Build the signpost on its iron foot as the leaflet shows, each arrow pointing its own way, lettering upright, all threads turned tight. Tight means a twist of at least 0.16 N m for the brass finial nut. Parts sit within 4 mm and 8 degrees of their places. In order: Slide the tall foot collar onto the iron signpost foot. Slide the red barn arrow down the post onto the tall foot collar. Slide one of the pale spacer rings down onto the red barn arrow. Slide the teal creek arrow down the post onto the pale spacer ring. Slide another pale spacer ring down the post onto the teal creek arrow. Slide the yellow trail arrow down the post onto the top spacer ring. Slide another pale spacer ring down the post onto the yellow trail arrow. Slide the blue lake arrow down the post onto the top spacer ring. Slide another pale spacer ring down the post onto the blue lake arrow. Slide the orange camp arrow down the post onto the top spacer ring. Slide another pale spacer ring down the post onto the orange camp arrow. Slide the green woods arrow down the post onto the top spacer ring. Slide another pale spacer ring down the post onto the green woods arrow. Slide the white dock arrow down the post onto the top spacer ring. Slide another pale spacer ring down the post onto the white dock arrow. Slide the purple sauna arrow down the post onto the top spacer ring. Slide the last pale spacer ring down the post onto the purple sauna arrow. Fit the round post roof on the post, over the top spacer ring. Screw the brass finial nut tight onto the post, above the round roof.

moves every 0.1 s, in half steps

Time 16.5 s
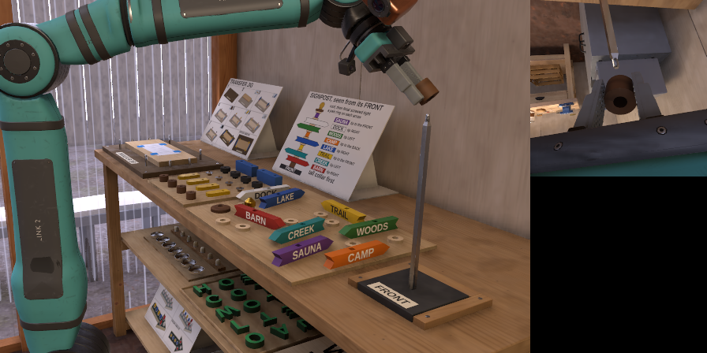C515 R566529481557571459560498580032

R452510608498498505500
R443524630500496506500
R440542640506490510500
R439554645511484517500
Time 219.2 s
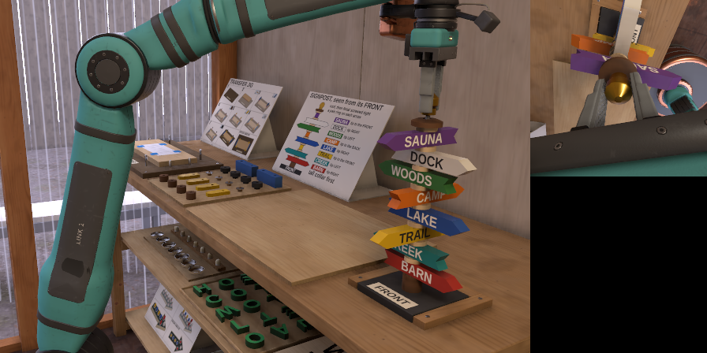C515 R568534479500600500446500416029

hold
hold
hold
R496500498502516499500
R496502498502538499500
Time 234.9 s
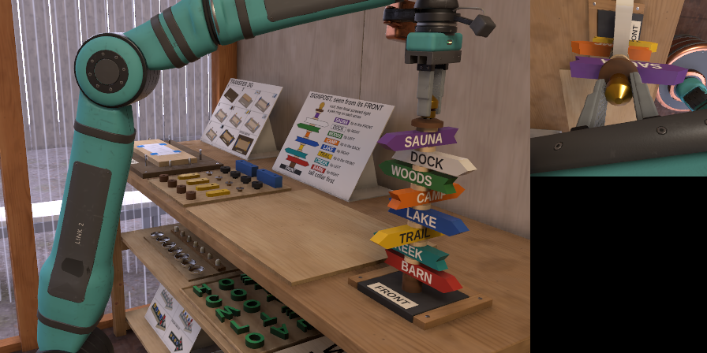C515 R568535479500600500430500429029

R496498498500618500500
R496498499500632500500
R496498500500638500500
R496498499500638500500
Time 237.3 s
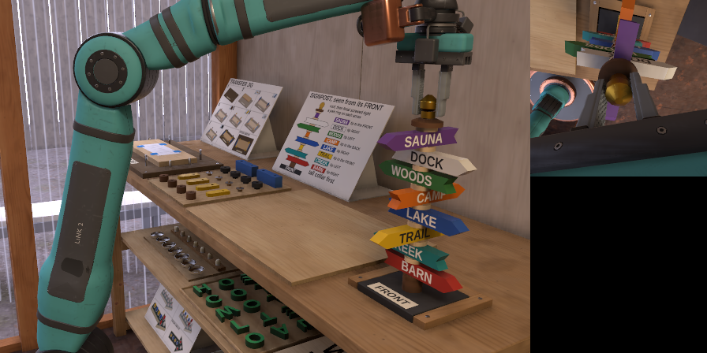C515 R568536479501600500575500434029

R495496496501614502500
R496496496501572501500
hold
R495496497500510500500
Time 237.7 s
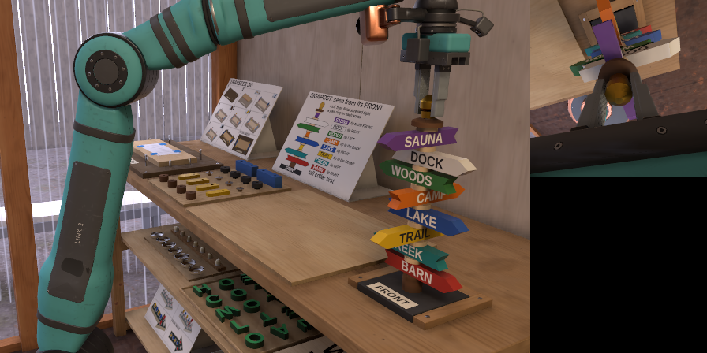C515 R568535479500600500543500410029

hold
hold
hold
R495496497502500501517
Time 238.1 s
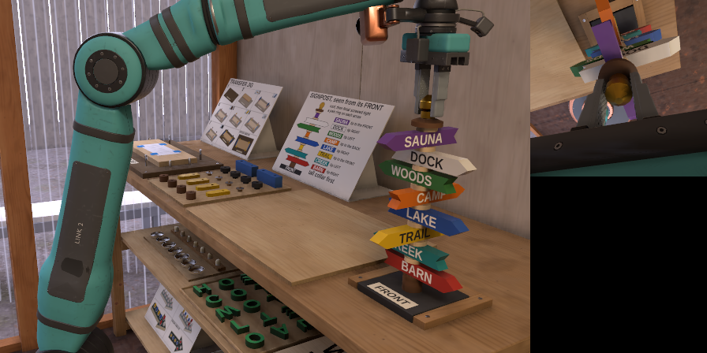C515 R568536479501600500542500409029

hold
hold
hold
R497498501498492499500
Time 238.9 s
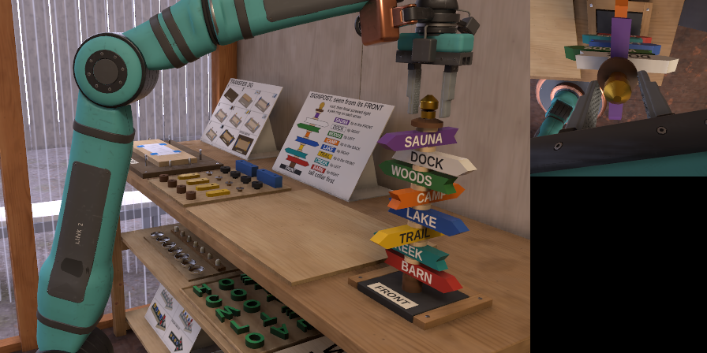C515 R567536479500600501579500439046

R497496500500360500500
R496496500499360498500
R496496501499360498500
R496498500500360498500
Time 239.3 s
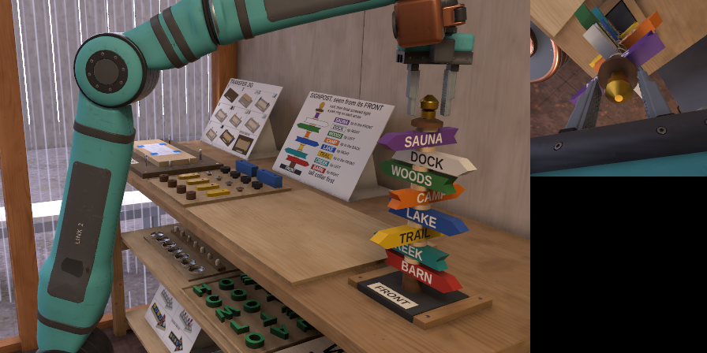C515 R567535479500600501599500515046

R498498500500360498500
R498498499499360497500
R497498501499360497500
R496496502498360499500
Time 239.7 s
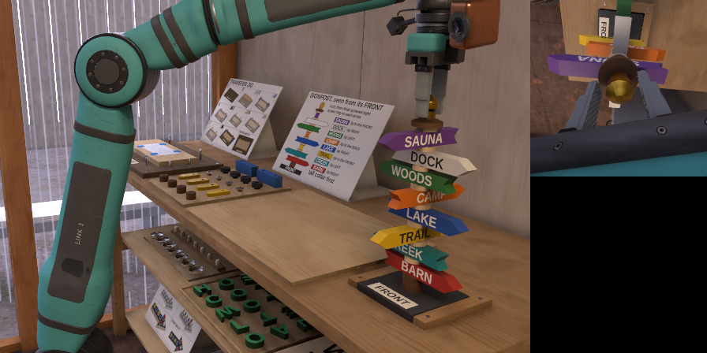C515 R568536479500600500558500582046

R496496501499360498500
R496496500499360498500
R496498499501360498500
R496498500502360500500
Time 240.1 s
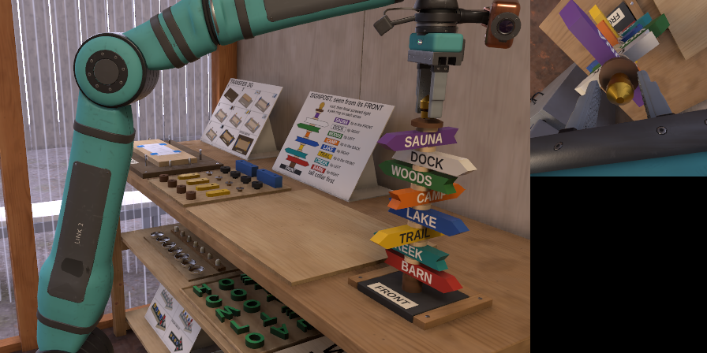C515 R567535479500600500481500598046

R498498500500360500500
R498496499500360500500
R497496501501360498500
R497496500501360498500
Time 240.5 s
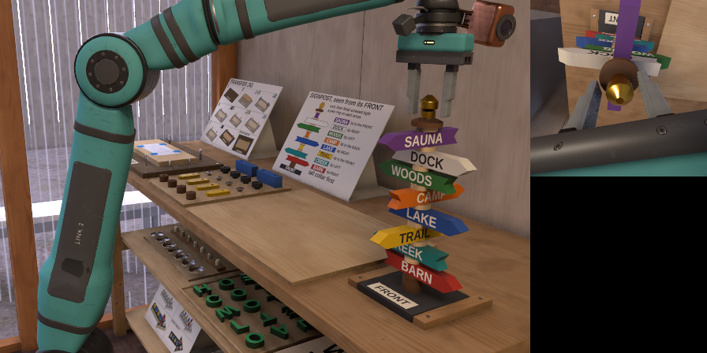C515 R567535479500600500416500555046

R496498501502360499500
R496498500500360500500
R496498501500360500500
R498496500500360500500
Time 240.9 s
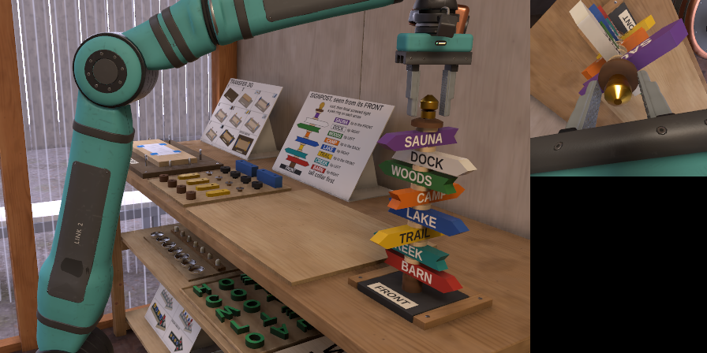C515 R567536479500600500403500477046

R498496500500360500500
R498496499500366500500
R497498501500404500500
R496498502500448500500
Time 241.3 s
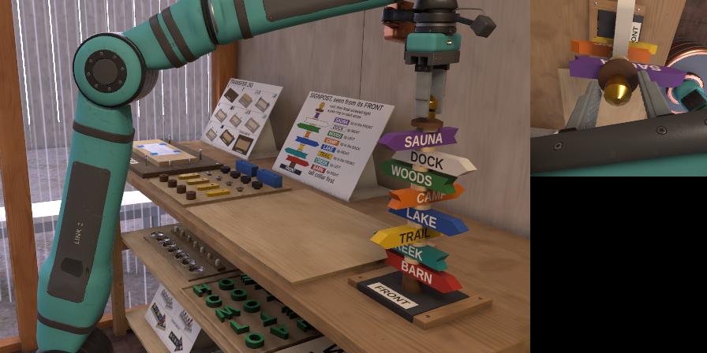C515 R568536479501600500440500420046

hold
R496496501
R497496499500500500500
R497496499500500500460
R497498499500500500460
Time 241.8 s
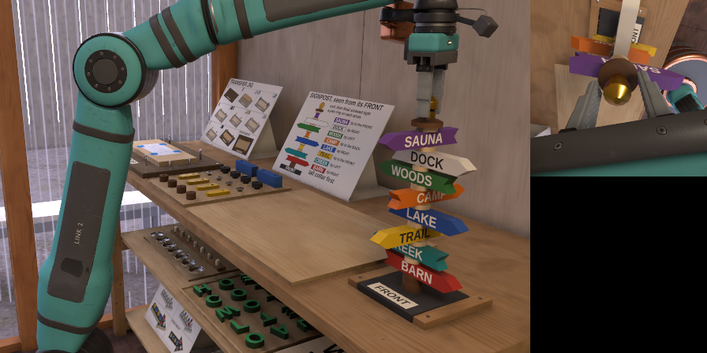C515 R568535479500600500442500418044

R496498501500500500460
R496498501500500500490
R494498499500502500490
R494498499500516500490
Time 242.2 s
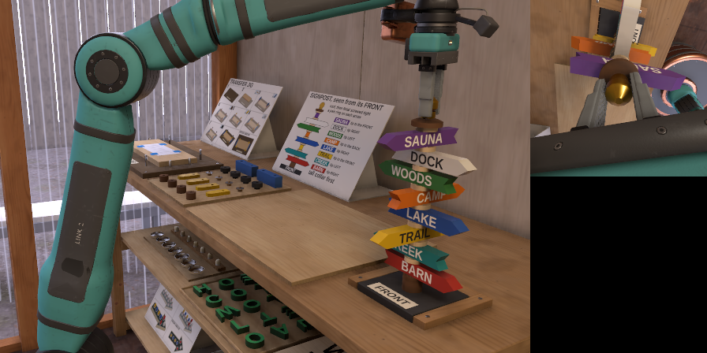C515 R568535479500600500442500418029

R494498499500538500500
R494500499500574500500
R494500499500604500500
R494498500500626500500
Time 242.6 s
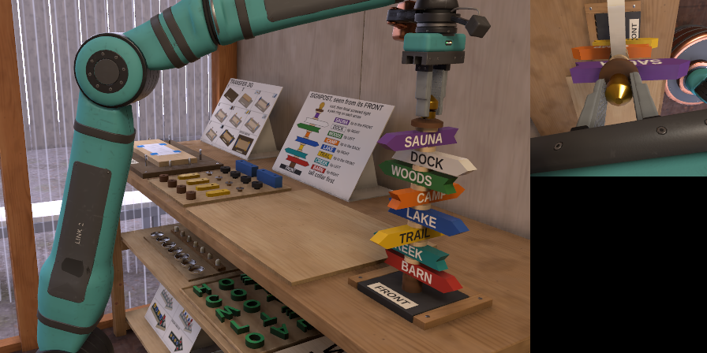C515 R568535479500600500424500435029

R496498499500634500500
R496498500500638500500
R496498499500638500500
R496498500500638500500
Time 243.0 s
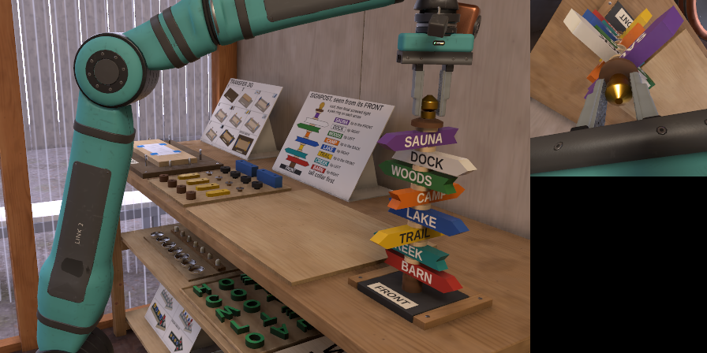C515 R568536479500600500401500515029

R496498499500636500500
R497498499500636500500
R497498499500636500500
R497498500500636500500
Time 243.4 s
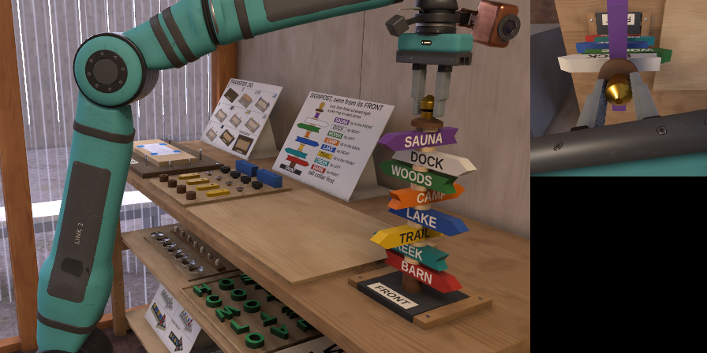C515 R567536479500600500440500580029

R498498499500636500500
R498498499500636500500
R499498498500636500500
R498498498500636500500
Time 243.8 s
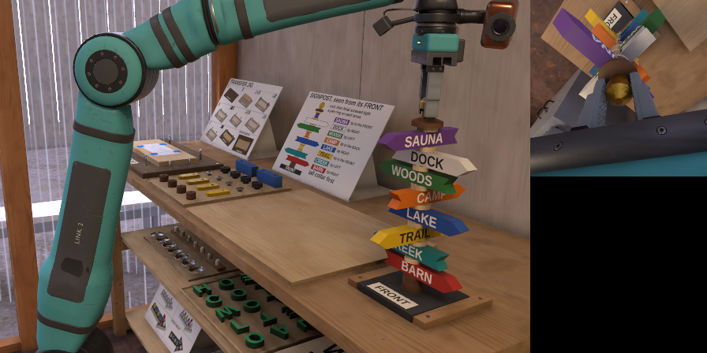C515 R567536479500600500514500599029

R498498498500636500500
R497498499500636500500
R497498499500636500500
R497498497500636500500
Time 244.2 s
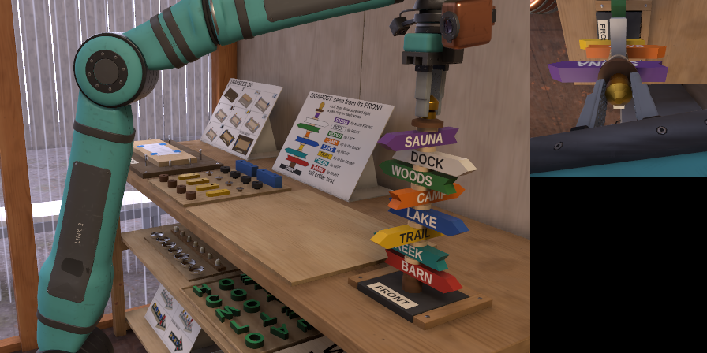C515 R567536479500600500579500561029

R497498498500636500500
R497498496500636500500
R497498497500636500500
R496498496502636500500
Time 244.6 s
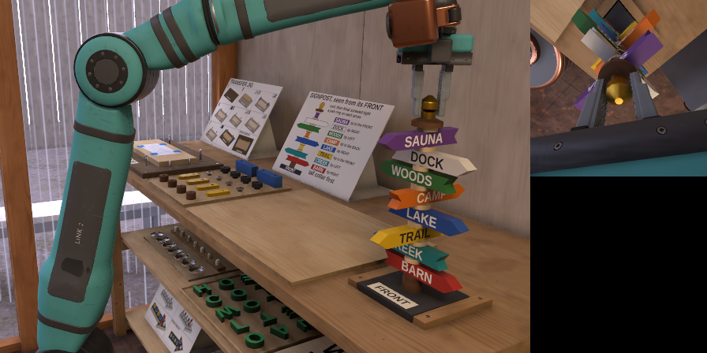C515 R568536479500600500599500488029

R496498496502638500500
R496498495500638500500
R496498496500630500500
R495498496500592500500
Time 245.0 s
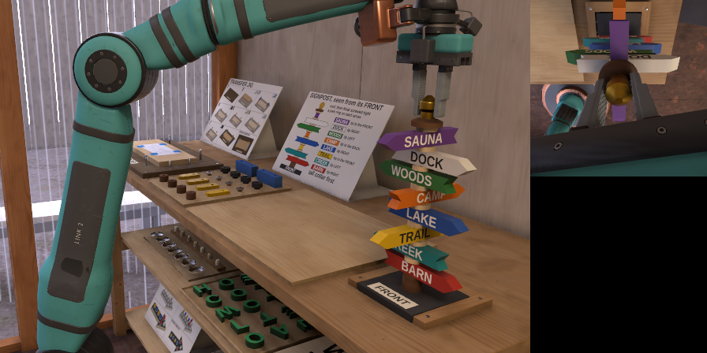C515 R568536479501600501569500427029

R495498496500550500500
hold
hold
hold
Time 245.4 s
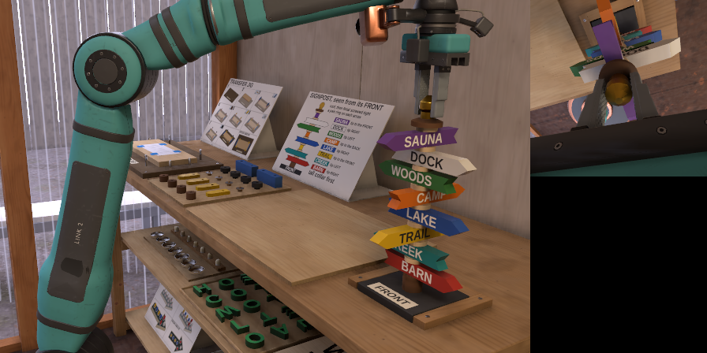C515 R568536479501600500543500410029

hold
R495498497499500502517
hold
hold
hold
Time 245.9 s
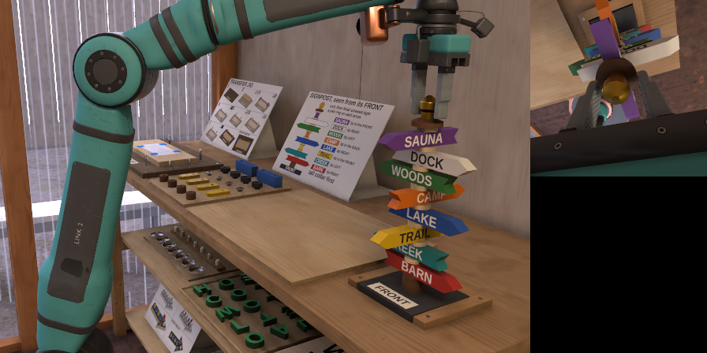C515 R567536478500600500542500409046

R496496503500474500500
R497496501501432498500
R497496501501392498500
R497496501501368498500
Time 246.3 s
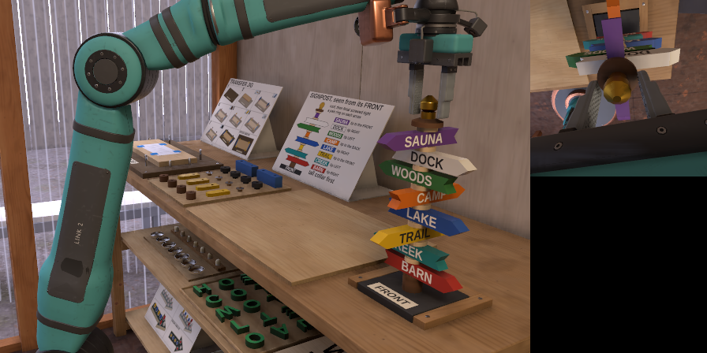C515 R568536479500600501567500426046

R497498500499362499500
R497498499499360498500
R496498500497360499500
R496496501498360498500
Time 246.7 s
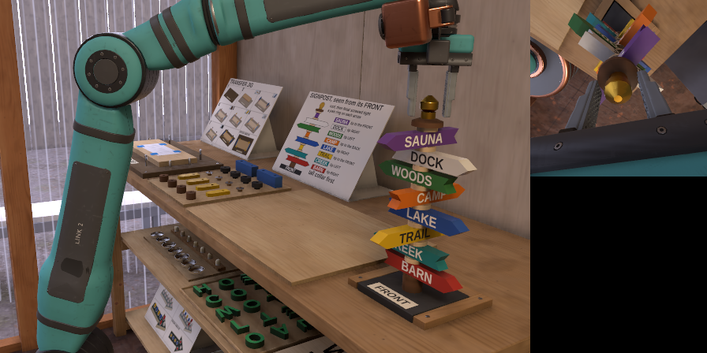C515 R568536479500600501599500486046

R496496500498360498500
R498496502500360498500
R496498500500360500500
R497498501500360500500
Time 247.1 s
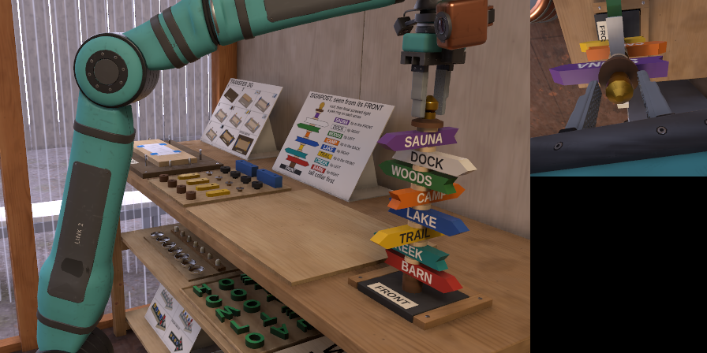C515 R568536479500600501572500569046

R497498500499358499500
R497498499501358497500
R496498500501360497500
R496496501502360498500
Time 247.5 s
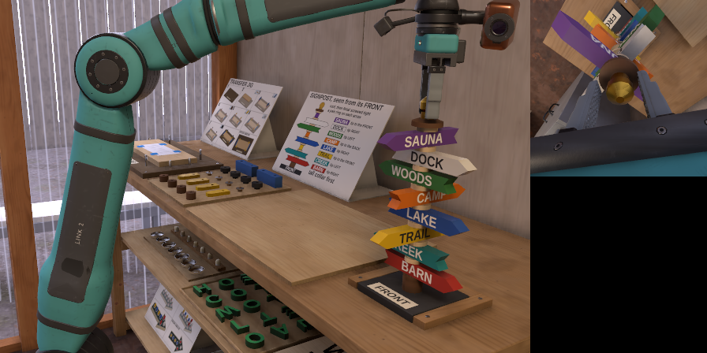C515 R568536479499600500510500600046

R496496500500360498500
R498496502500360498500
R497498501500360500500
R497498500500360500500
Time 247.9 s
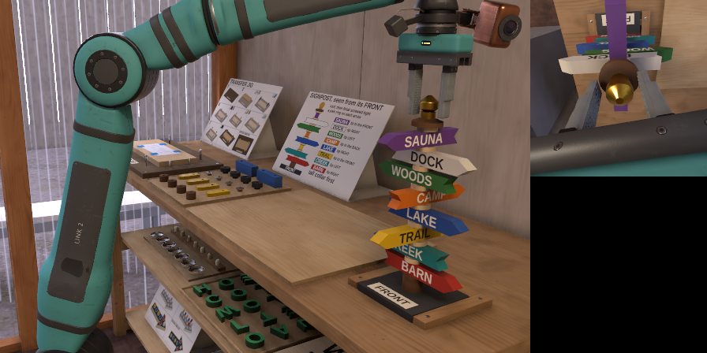C515 R567536479500600500435500576046

R497498500500360500500
R497496499502360499500
R496496499502360499500
R496496501500360500500
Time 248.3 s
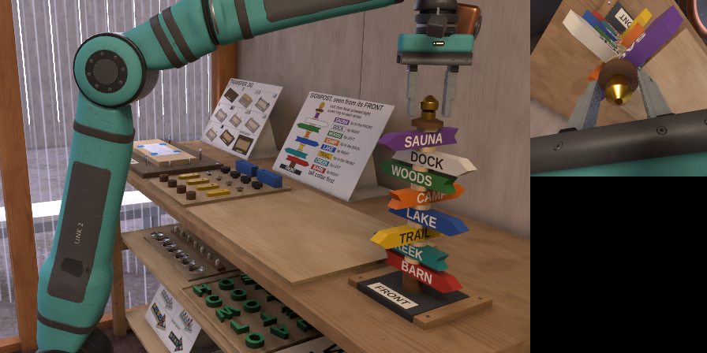C515 R568536479500600500400500496046

R496498500500360500500
R498496501500360500500
R497496501500384500500
R497496500500426500500
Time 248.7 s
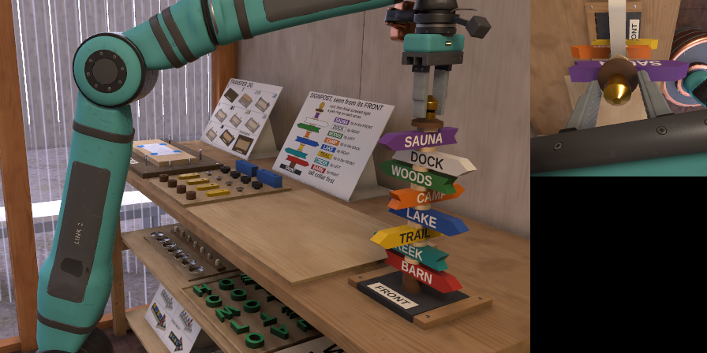C515 R568536479500600500432500426046

hold
hold
hold
hold
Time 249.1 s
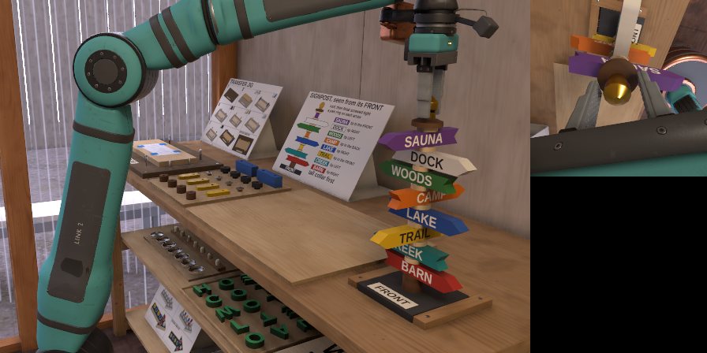C515 R568536479500600500444500417046

R496498501500500500460
R496498501500500500460
R497498499500500500467
hold
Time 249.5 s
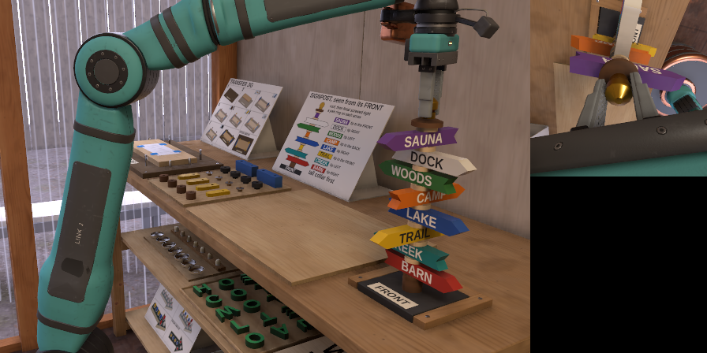C515 R568536479500600500444500417029

R494498499500510500500
R494498499500524500500
R494498499500556500500
R494498499500590500500
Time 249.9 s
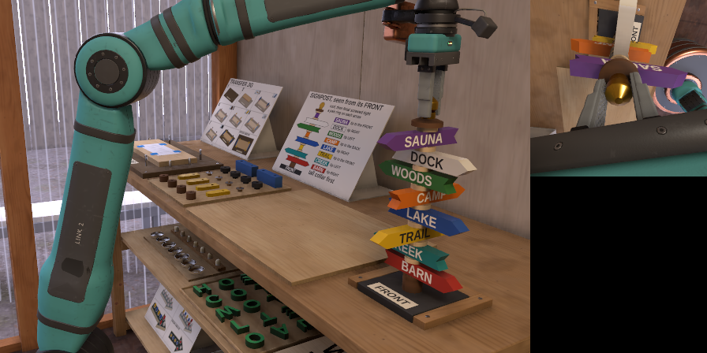C515 R568536479500600500434500425029

R494498500500620500500
R496498499500634500500
R496498500500640500500
R496498499500642500500
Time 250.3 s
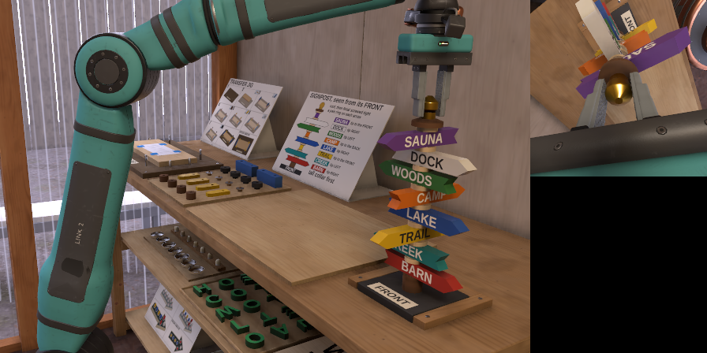C515 R568536479500600500401500485029

R496498499500642500500
R496498498500642500500
R496498499500642500500
R497498499500642500500
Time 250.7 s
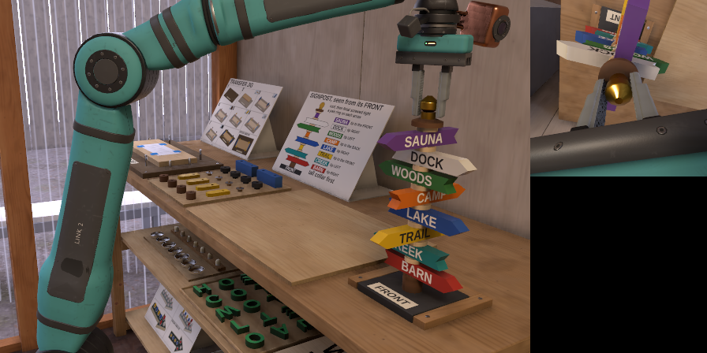C515 R567536479500600500421500561029

R497498500500640500500
R496498499500640500500
R496498498500640500500
R498498499500642500500
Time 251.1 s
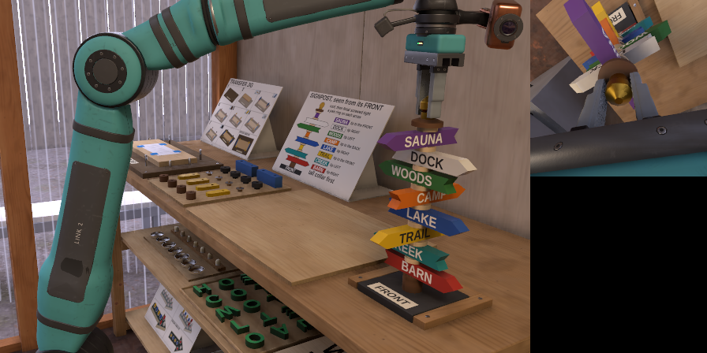C515 R567536479500600500489500599029

R498498498500642500500
R498498498500642502500
R497498499501642502500
R496498497501640502500
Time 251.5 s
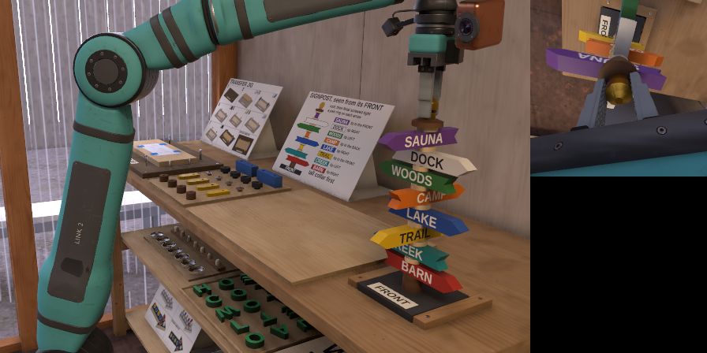C515 R567536479500600500564500577029

R497498497500640500500
R497498497500640500500
R498498496500642500500
R497498497500642500500
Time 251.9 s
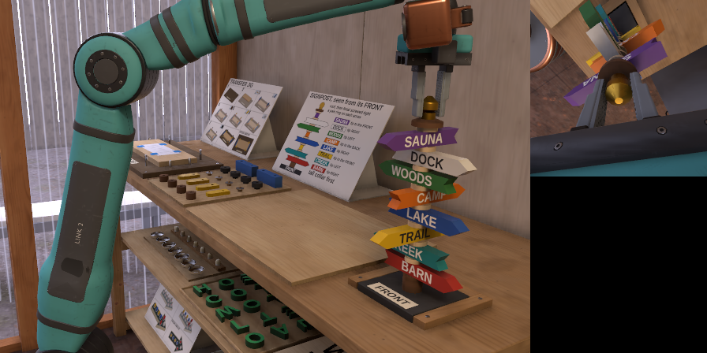C515 R568536479500600501600500508029

R497498496500632500500
R496496498500614502500
R496496501501594502500
R498496501501584502500
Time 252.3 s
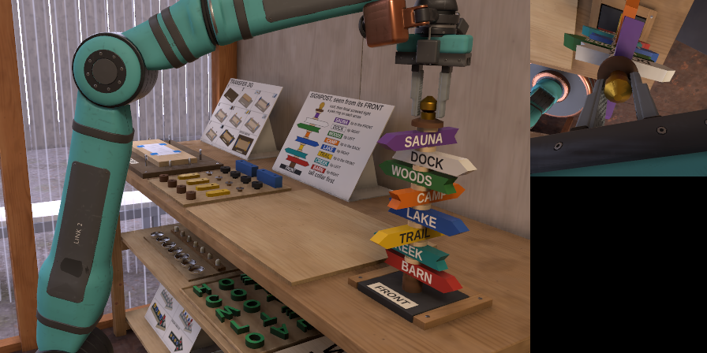C515 R567536478500600500583500444029

R498498501500568500500
R499498498502544499500
hold
R500498500
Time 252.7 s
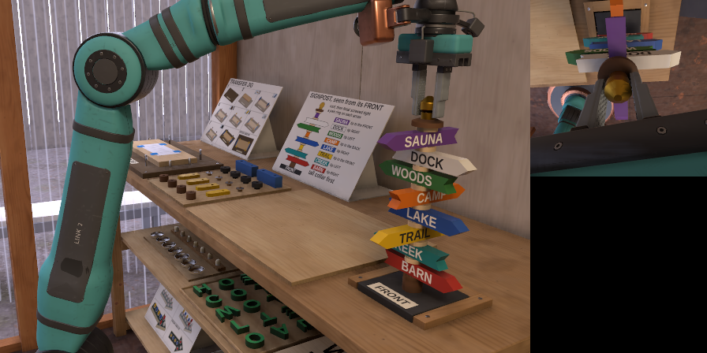C515 R567536479500600501564501423029

hold
hold
R499498499499502499531
hold
hold
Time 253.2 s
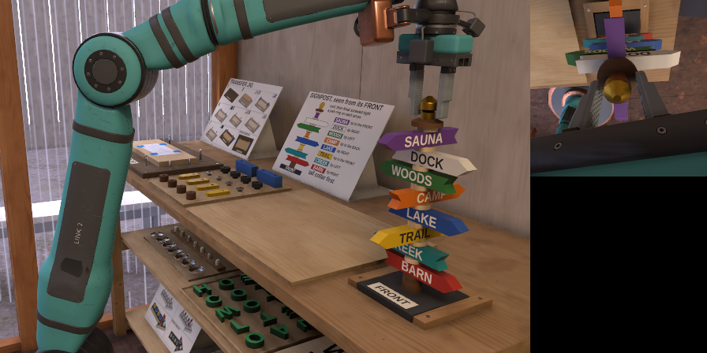C515 R568536478500600500563500422052

R496496502500502500500
hold
hold
R497482500
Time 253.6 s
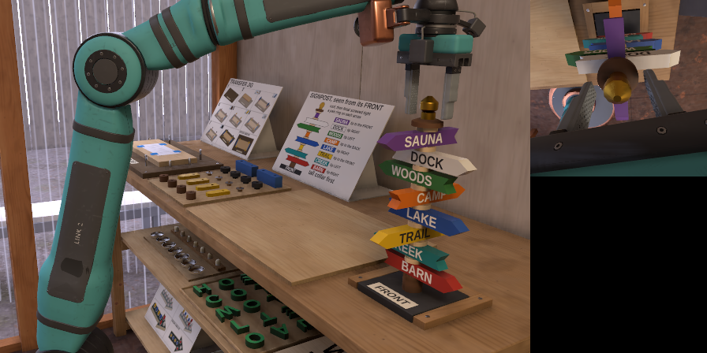C515 R567536479500600500562500422060

R494452500501498498500
R484420500501496498510
R469394502
R439396504500498500514
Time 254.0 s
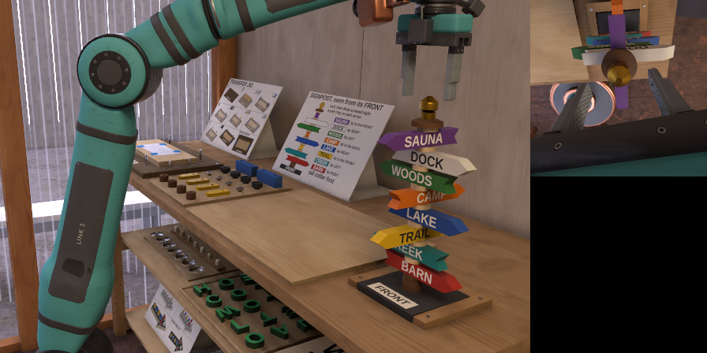C515 R566526479501600501564500423070

R405416507
R379446508500500500510
R367472510
R377486507500500500510
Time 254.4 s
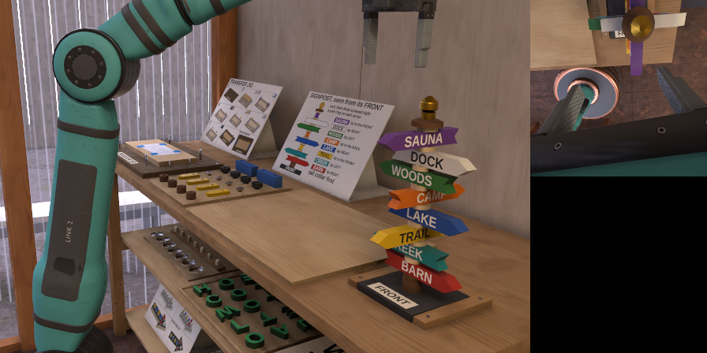C515 R552515480501600501564500423090

R397496508
R425498505
R458498503
hold
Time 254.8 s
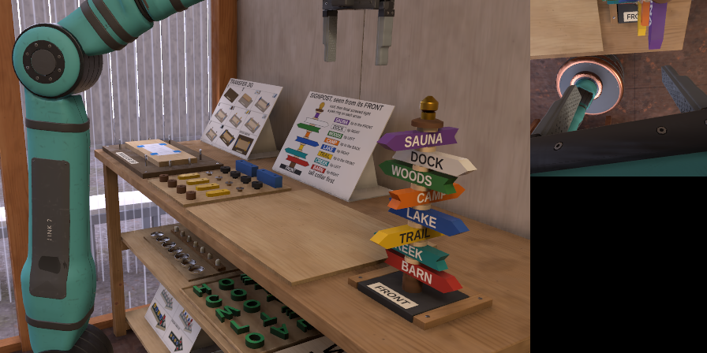C515 R535515481501600501564500423100

hold
hold
hold
hold
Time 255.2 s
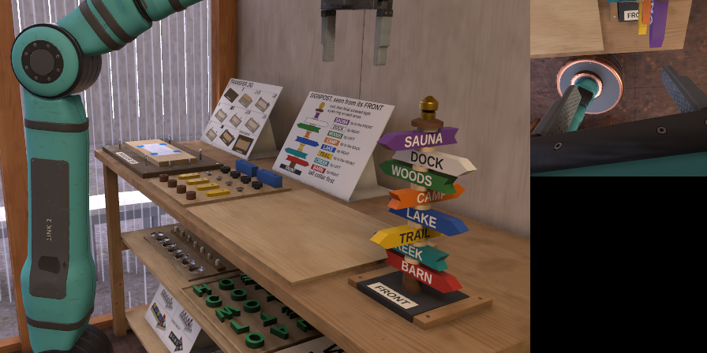C515 R535515481500600501564501423100

hold
hold
hold
hold
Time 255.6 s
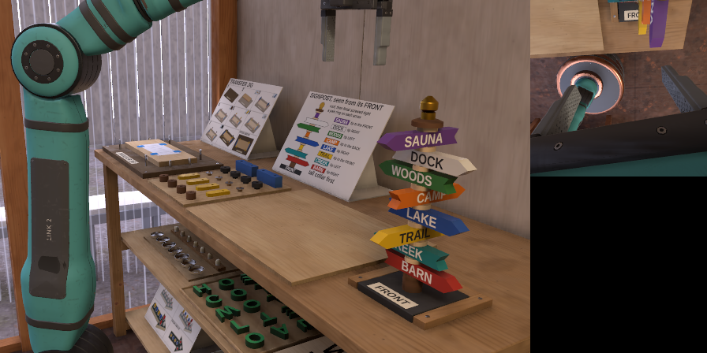C515 R535515481500600501564501423100

hold
hold
hold
hold
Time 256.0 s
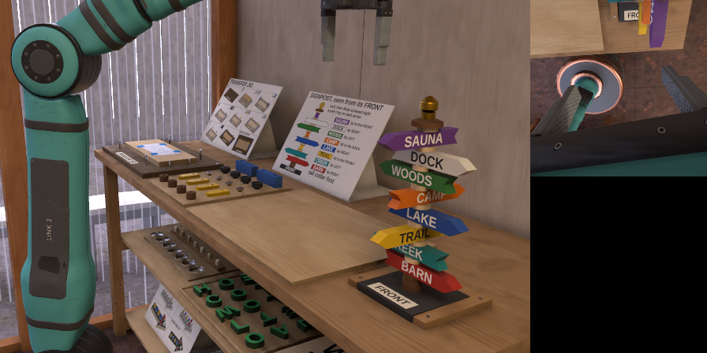C515 R535515481500600501564501423100

done
